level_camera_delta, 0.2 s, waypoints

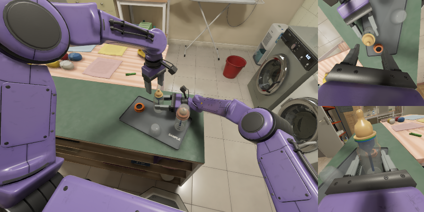R -4 551 453, -98 14 15, 15 0 99, 55. L -21 437 455, 0 100 0, -71 0 -71, 65. Base. Camera 620, 0 79 61, 100 0 0

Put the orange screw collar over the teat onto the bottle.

R500500500500500500495 L457528505500500500500 B500500500
